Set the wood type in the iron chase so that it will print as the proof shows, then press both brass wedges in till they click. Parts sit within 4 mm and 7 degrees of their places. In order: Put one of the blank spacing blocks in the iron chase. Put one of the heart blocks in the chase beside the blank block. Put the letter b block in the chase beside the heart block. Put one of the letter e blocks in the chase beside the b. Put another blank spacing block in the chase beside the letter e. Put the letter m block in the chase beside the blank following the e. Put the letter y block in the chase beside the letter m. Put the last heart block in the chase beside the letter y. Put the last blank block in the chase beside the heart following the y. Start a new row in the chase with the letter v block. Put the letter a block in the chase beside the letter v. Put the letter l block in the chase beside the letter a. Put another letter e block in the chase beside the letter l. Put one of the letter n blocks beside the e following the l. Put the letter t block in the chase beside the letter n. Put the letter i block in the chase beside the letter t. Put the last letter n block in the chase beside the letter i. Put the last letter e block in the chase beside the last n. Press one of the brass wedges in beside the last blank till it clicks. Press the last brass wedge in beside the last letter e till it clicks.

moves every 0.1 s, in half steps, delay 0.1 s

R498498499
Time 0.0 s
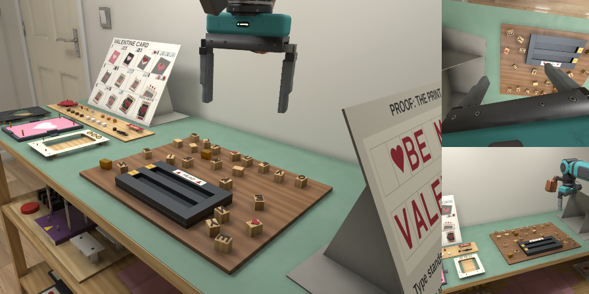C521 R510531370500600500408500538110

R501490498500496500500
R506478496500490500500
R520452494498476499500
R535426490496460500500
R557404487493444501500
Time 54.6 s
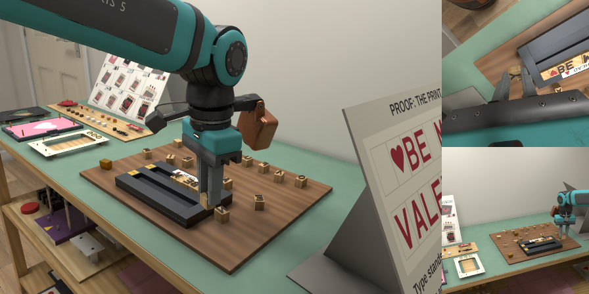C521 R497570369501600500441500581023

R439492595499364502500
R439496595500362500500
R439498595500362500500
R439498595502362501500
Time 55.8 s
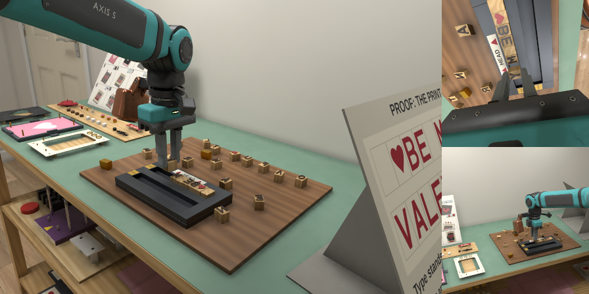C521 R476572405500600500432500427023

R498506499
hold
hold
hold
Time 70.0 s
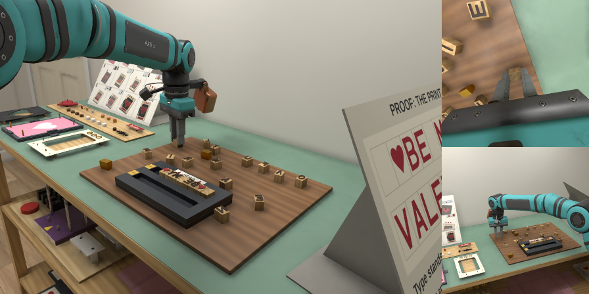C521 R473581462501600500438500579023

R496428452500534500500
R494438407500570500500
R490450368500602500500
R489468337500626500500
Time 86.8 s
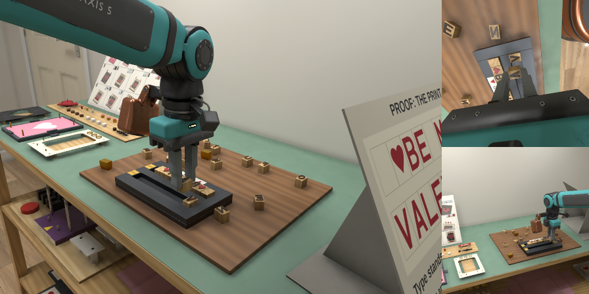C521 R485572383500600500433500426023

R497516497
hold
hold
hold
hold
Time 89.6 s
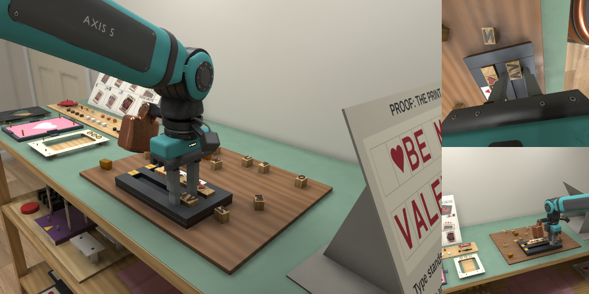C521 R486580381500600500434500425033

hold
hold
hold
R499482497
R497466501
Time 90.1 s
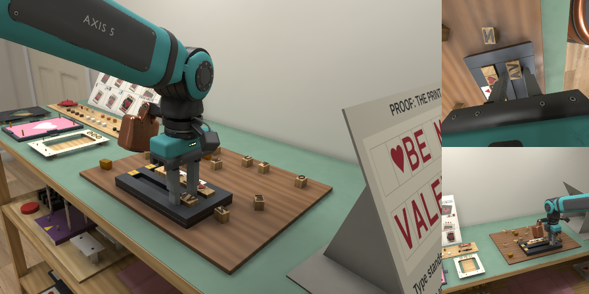C521 R486580381500600500434500425033

R500452515500494500500
R502448538500488500500
R506454578500474500500
R509464614500464500500
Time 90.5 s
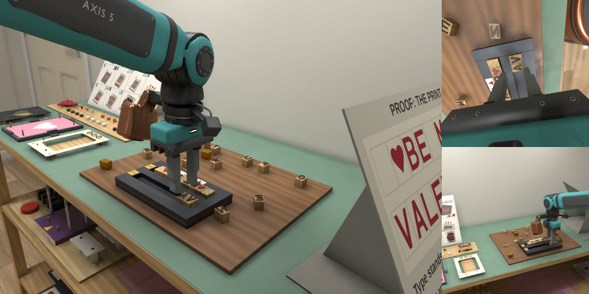C521 R486573384500600500437500423033

R512476642500454500500
R512488655500450500500
R512494660500450500500
R512496660500450500500
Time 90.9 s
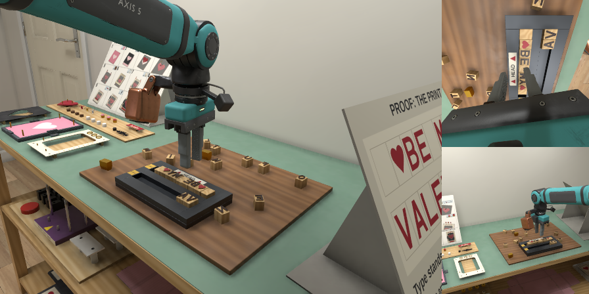C521 R487570402500600500453500412033

R512498662501450498500
R512498662503448499500
R512498662503448499500
R512498660502448501500
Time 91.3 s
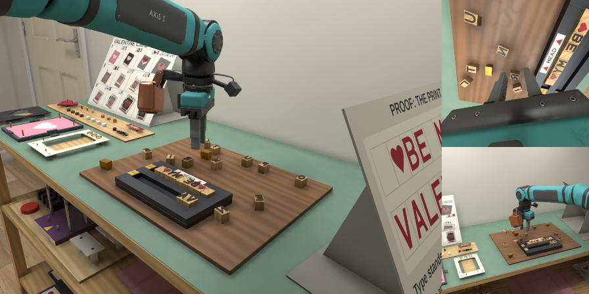C521 R490570429500600500480500402033

R512504660500450500500
R512512655500450500500
R509530629500458500500
R507544596502468501500
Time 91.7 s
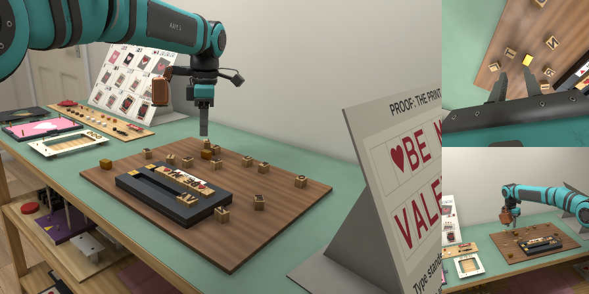C521 R492570453500600499507499400033

R503540556
hold
hold
R499500502501500498500
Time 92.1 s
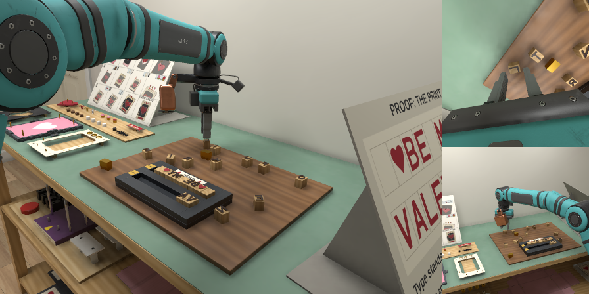C521 R493576462500600500517500402033

R500498500
hold
R501498498
hold
hold
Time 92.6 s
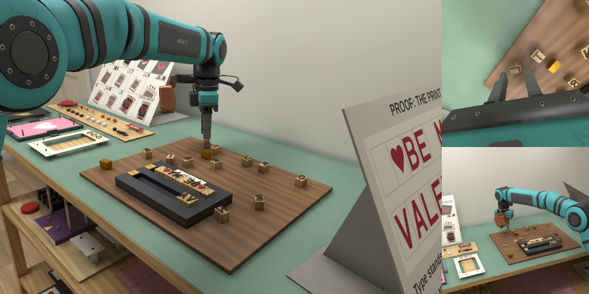C521 R493577463500600500517500402033

hold
R502496496
hold
hold
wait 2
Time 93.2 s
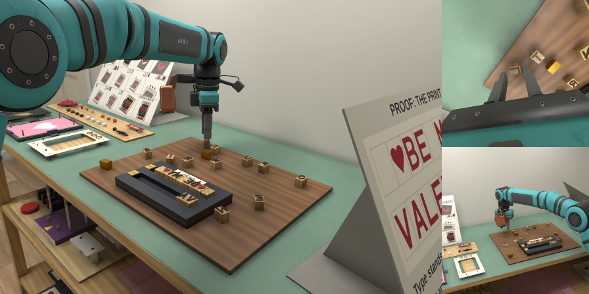C521 R493576462500600500517500401033

R498512499
R498524499
R496532498
R499528497
R499518497
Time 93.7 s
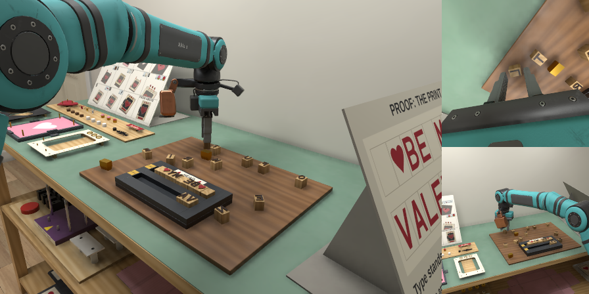C521 R493580462500600500517500401033

hold
hold
R499498497500500500467
hold
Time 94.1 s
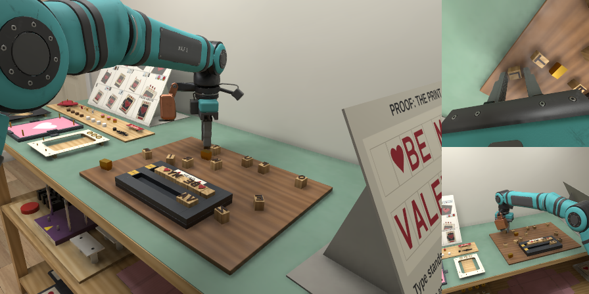C521 R493582462500600500517500401033

hold
hold
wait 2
R498472499
R498448495
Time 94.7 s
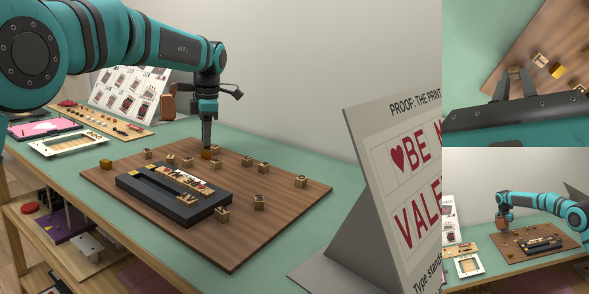C521 R493582462500600500517500401023

R497426479500506500500
R493420453500514500500
R486430410500530500500
R481444370500544500500
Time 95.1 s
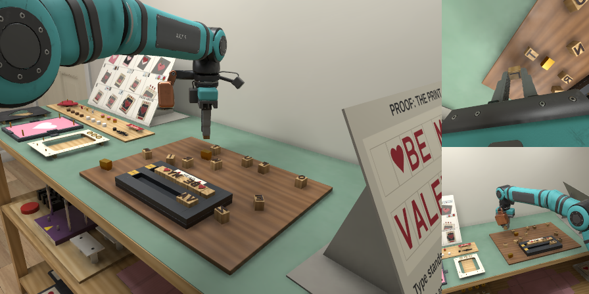C521 R492574460500600500515500401023

R476464337500554500500
R474480323500558500500
R474492318500560500500
R474496316500560500500
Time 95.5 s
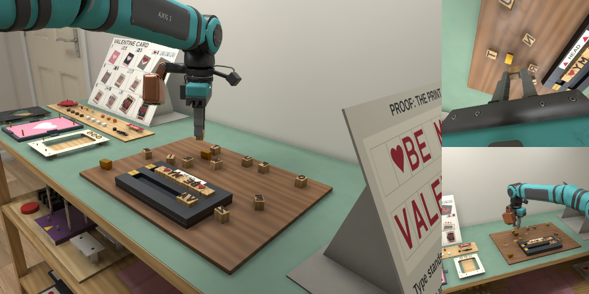C521 R489567440500600500491500400023

R474496316500560500500
R473498316500560500500
R473502316499560502500
R474508323499558502500
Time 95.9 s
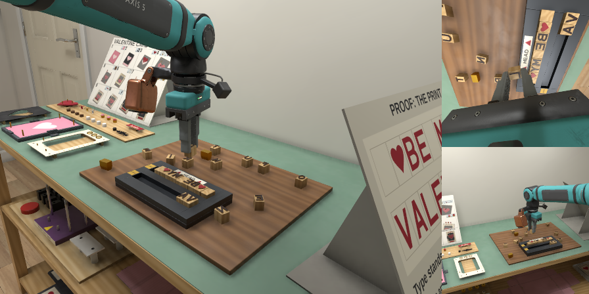C521 R485567409501600501457501410023

R477520353499548502500
R483534389500536500500
R488542435498522499500
R495542467
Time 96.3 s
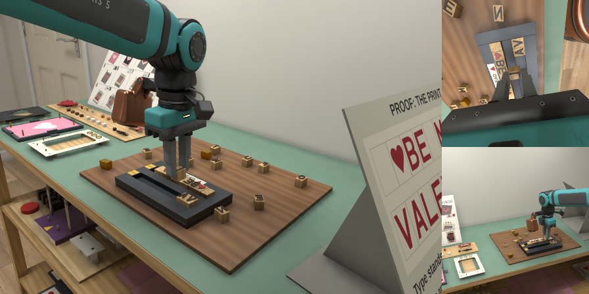C521 R482570388500600501436500423023

R498530486
hold
hold
hold
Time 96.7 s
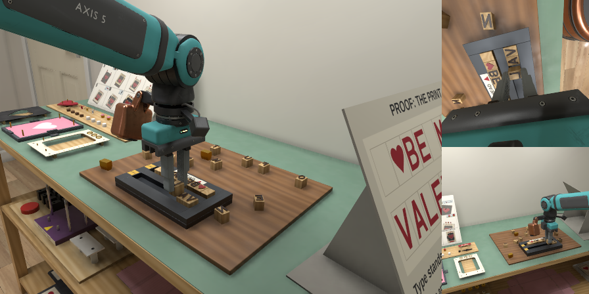C521 R482575385500600500434500425023

hold
hold
hold
R498498499
R497498501
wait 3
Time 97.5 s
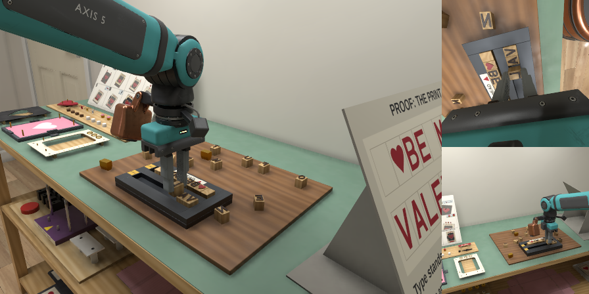C521 R481575385500600500434500425023

hold
R499500497
R502504496500498500500
R502508496
R502510496
R502512496500498500500
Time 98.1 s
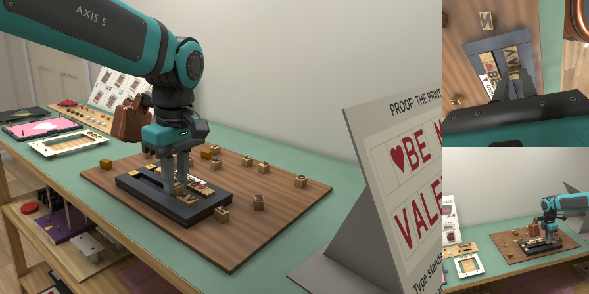C521 R482576385500600500434500425023

R502514496
R501514498
R502512496
hold
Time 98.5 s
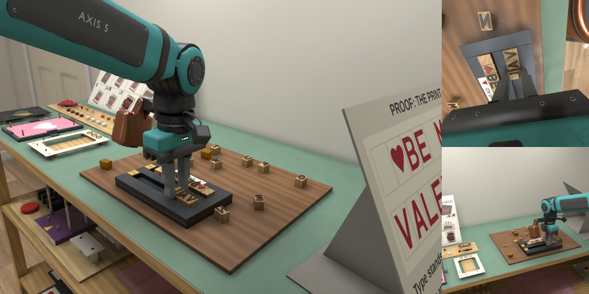C521 R482579385500600500435500424023

R502504496
hold
hold
R499498497500500500510
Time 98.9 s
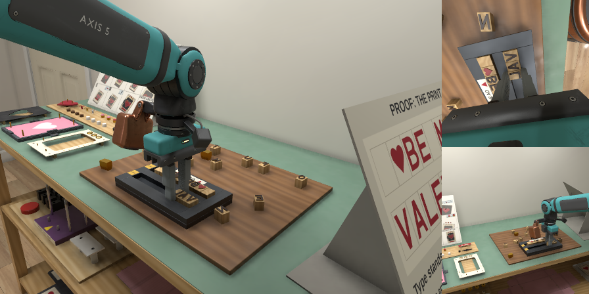C521 R482580384500600500435500424023

hold
hold
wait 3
R498482499
R501466498
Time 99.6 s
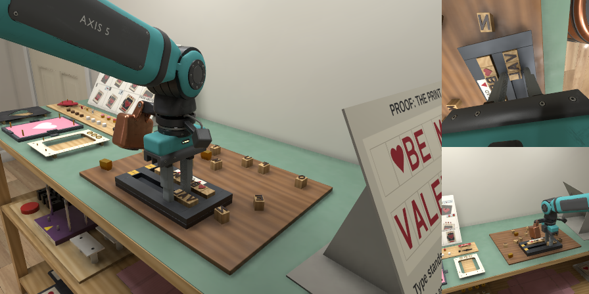C521 R482580384500600500435500424033

R514456498500492500500
R533458500502482501500
R570466501500462500500
R600476502500446500500
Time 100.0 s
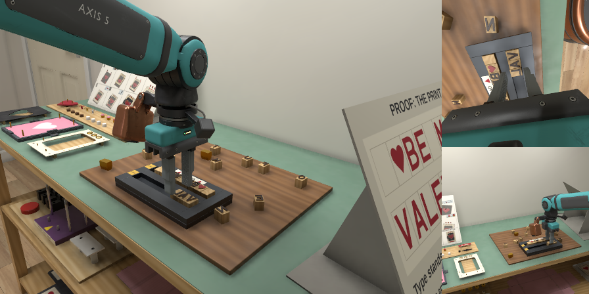C521 R483575384500600500436500423033

R624484502501434498500
R636492501500428500500
R639498500500426500500
R636504501500426500500
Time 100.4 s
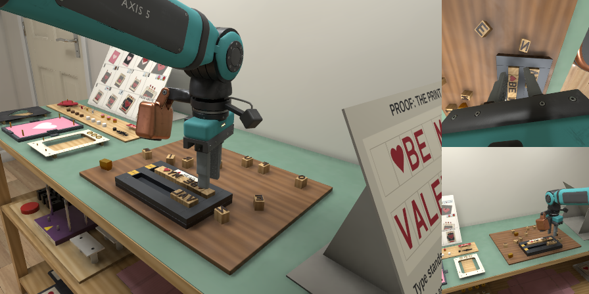C521 R497572385500600500458500409033

R614518502501438498500
R583530501499454497500
R548526500499472497500
hold
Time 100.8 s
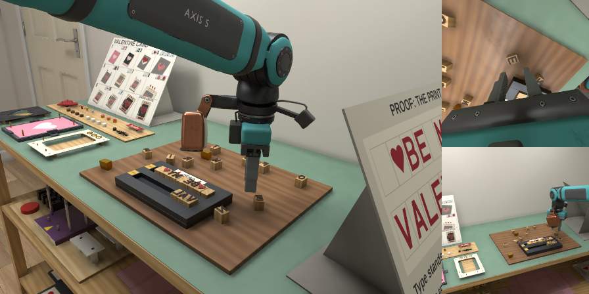C521 R518574385499600500496500400033

R507504499
hold
hold
hold
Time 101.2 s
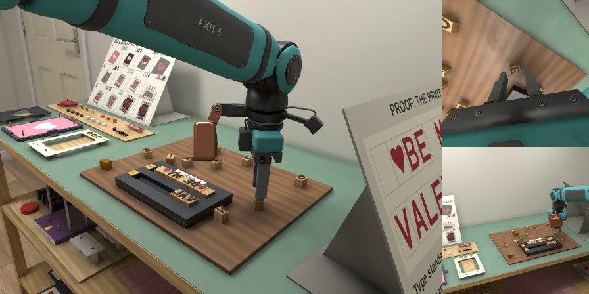C521 R521576385500600500503500400033

R498512499
R496526498
R496532498
R496530500
hold
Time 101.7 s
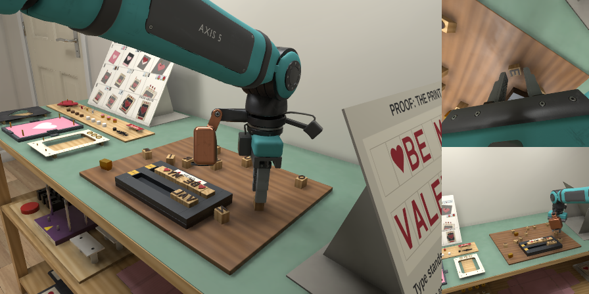C521 R521579385500600500503500400033

R498508499
hold
R498498499500500500467
hold
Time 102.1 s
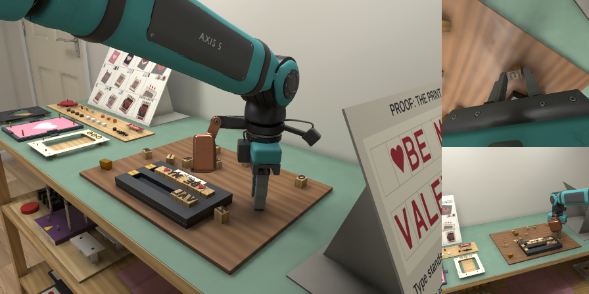C521 R521582385500600500502500400033

hold
hold
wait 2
R498472499
R496450498
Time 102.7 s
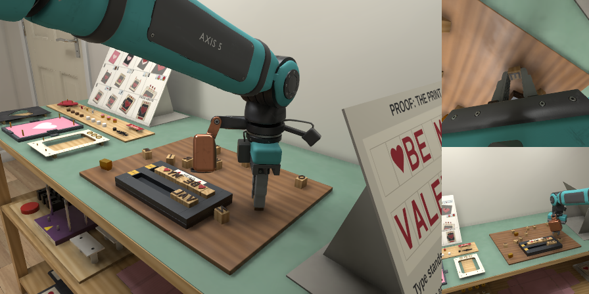C521 R521582385500600500503500400023

R480430500501508498500
R460430501500518500500
R421442503500538500500
R387454507500556500500
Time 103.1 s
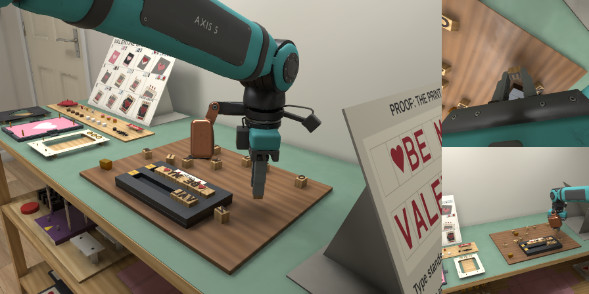C521 R520574385500600500500500400023

R360470508500568500500
R346484509502574501500
R343496507502576501500
R347504507502576501500
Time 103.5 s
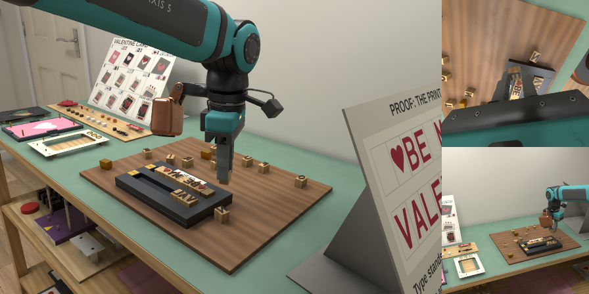C521 R502569387501600500469500405023

R371514507502562501500
R403522504502546501500
R442532502501528503500
R471536500
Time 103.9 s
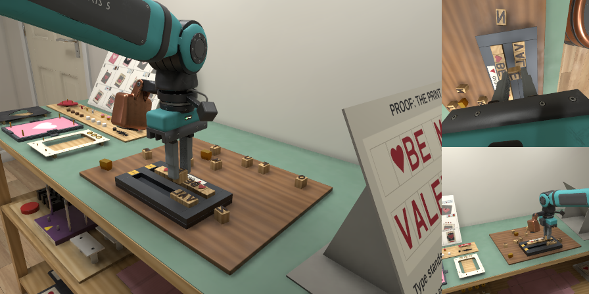C521 R481570388501600500439501421023

R487528499
R496516500500502500500
hold
hold
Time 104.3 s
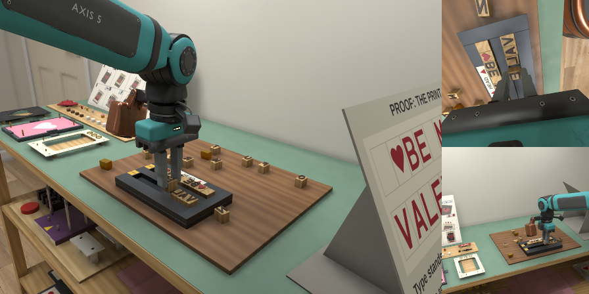C521 R478575388500600500434500425023

hold
hold
R502502496
R503506495
R503510493500498500500
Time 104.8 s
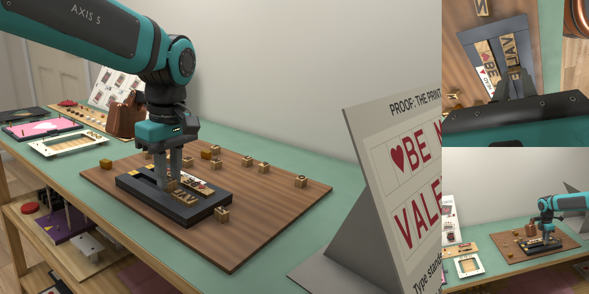C521 R478576388500600500434500425023

R503512495
R502514496
R501514498
R501512498
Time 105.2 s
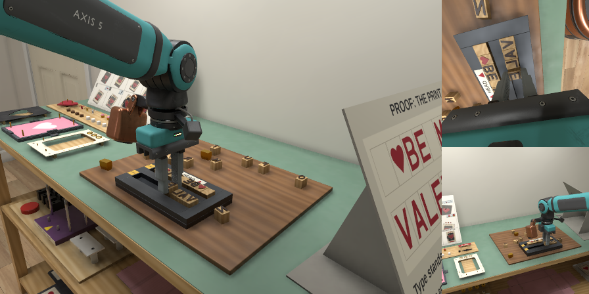C521 R478578387500600500434500425023

R502508496
R502504496
R502502496
hold
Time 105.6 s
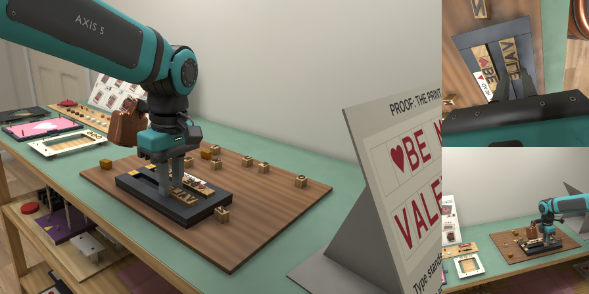C521 R479579387500600500434500425023

hold
hold
R499498497500500500510
hold
hold
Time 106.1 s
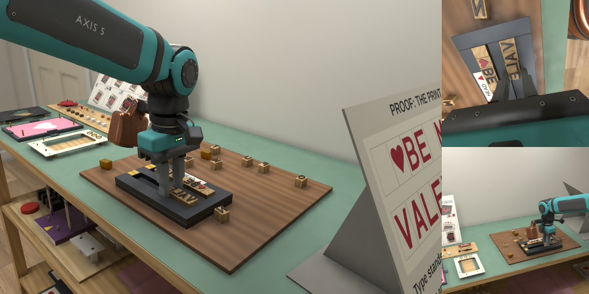C521 R479580387500600500434500425032

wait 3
R498482499
R501466498
R512458492500504500500
R530460483500508500500
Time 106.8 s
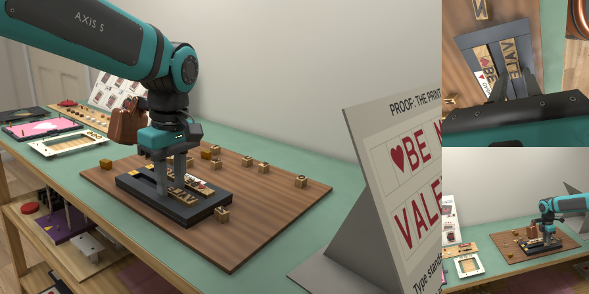C521 R479577387500600500434500425033

R560470466500514500500
R586478452500520500500
R609488440501524498500
R614498438501526498500
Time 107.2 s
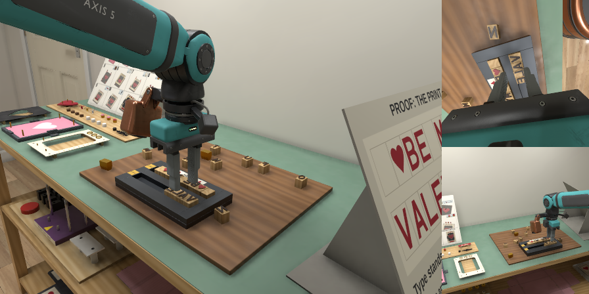C521 R488573382500600500429500430033

R598514446501522498500
R572524458500518500500
R543522474
hold
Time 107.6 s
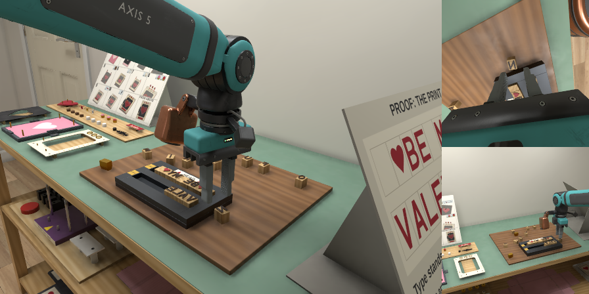C521 R502575375500600501422500438033

hold
R501500498
hold
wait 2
R498512499
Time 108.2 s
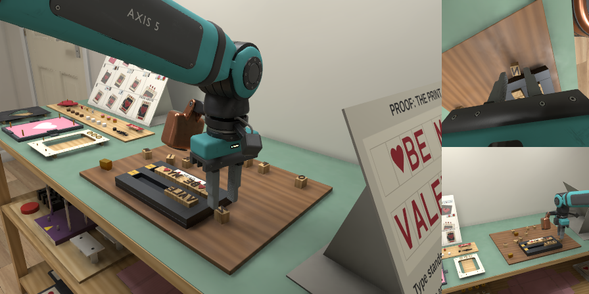C521 R504576374500600500421500439033

R497526501
R497534501
R497530501
R498518499
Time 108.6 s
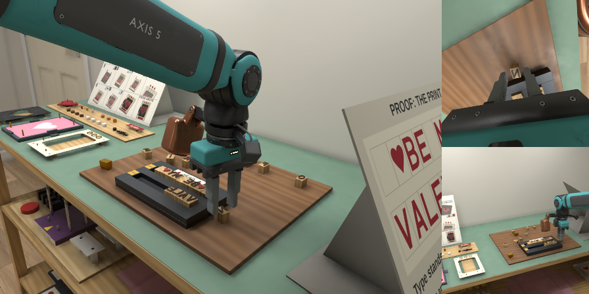C521 R504580374500600500421500439033

hold
hold
R498498499501500498467
hold
